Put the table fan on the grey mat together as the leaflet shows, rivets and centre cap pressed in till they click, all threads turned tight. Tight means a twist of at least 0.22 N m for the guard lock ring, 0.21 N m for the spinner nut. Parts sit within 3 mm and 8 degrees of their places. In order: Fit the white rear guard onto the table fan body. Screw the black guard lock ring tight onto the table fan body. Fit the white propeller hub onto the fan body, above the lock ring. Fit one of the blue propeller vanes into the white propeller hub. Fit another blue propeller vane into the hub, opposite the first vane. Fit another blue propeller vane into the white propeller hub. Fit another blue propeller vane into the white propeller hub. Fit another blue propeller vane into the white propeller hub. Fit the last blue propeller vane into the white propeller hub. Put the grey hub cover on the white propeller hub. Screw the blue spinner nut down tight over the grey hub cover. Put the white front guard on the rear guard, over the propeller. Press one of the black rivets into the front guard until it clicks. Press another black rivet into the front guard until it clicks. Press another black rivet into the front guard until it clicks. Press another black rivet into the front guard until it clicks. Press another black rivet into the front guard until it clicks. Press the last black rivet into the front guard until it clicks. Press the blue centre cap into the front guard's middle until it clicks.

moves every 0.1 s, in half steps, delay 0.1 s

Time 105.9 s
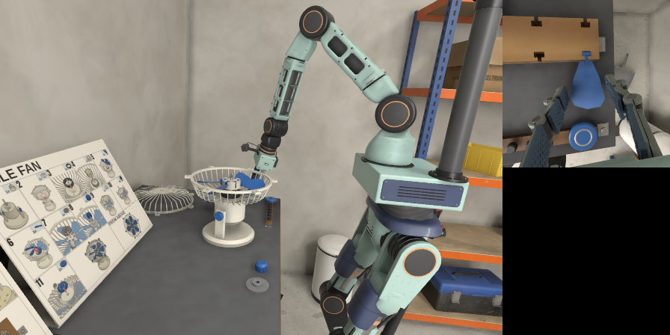C515 R507599538476595523487474596059e547450506

hold
hold
R502500500500498500460
R502500500500498500460
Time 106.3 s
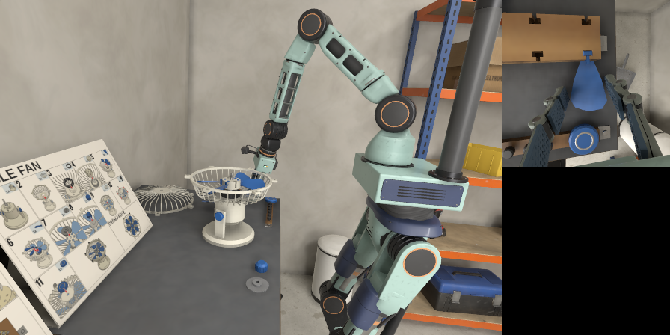C515 R507601538476595522487474596059e546451508

R500500500500500500460
R498500498500500500490
R498500498500500500490
R498500500498500500490
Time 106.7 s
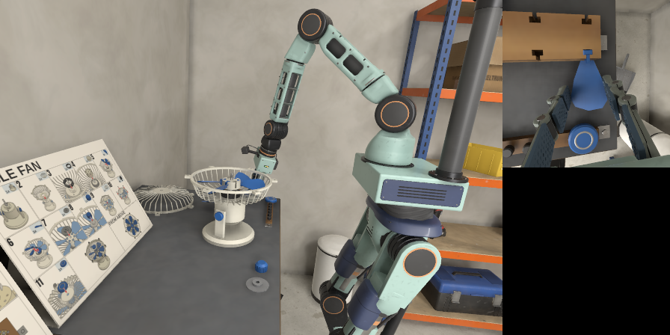C515 R507601538476595522487474596050e546451508

hold
R500500500
hold
hold
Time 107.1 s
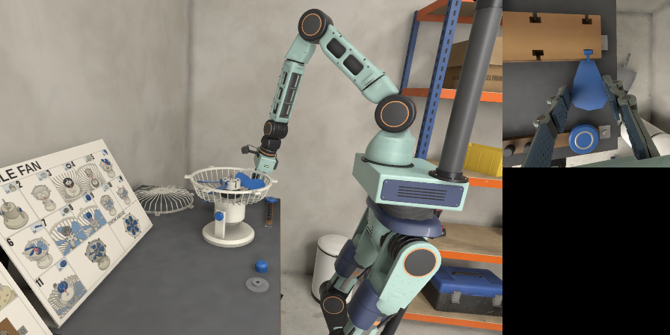C515 R507601538476595522487475596050e546451509

hold
R498490500
R498480500
R498472500
R500470498
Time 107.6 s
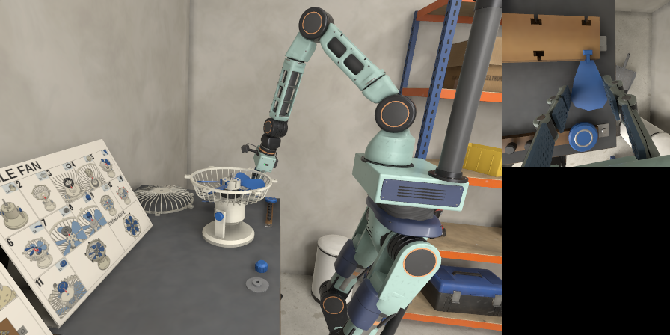C515 R507599538477595521487475596050e547450507

R500462492
R501454484500502500500
R504438472502508500500
R506424458502514498500
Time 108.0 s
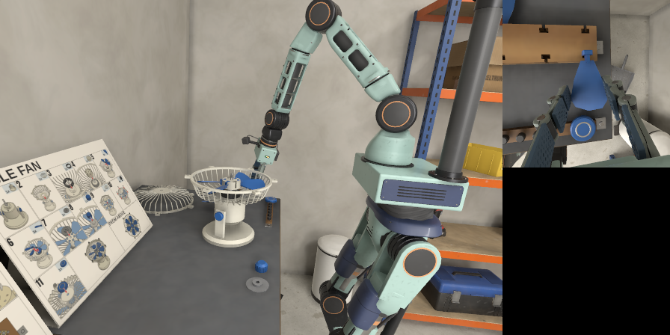C515 R507590536476595522487475596050e551444500

R507424450500520498500e522462368
R505434450500524498500e527472382
R507440450500524496500e534480396
R507438442502528496500e545480405
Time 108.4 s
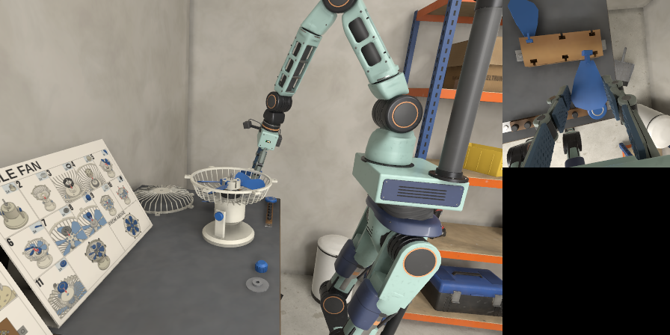C515 R508575526479595524500475597050e557435475

R508434431502532496500e557478419
R509434421500532496500e564480432
R507436411500534498500e564486438
R504440402500538498500e557492441
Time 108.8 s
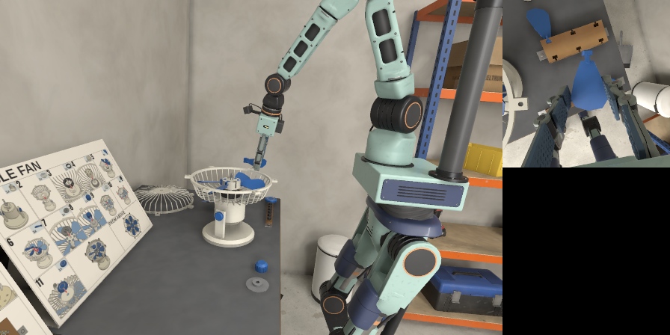C515 R510560510487595527521476595050e569430458

R502448396500538496500
R498456390500538496500
R493468388500536496500
R485482387498536498500
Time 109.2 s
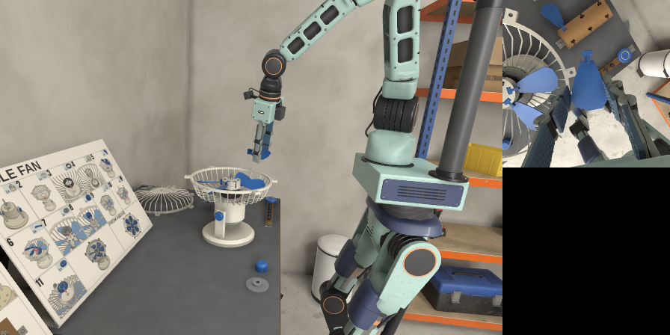C515 R510548487496596529546476585050e580429446

R477494383498536498500
R469510390498528498500
R462526394498516500500e468550436
R459540412498508500500
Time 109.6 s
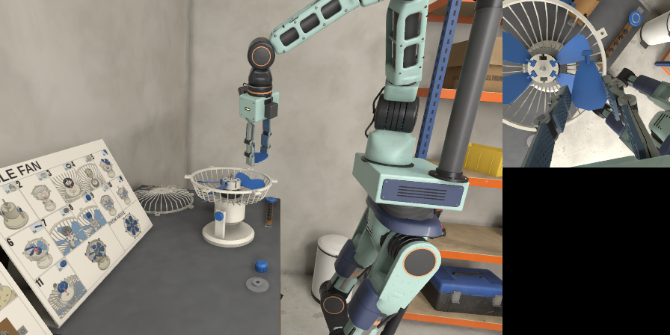C515 R506547463505596528566476571050e578436433

R464552436
R474550463
R487538487
R496522498
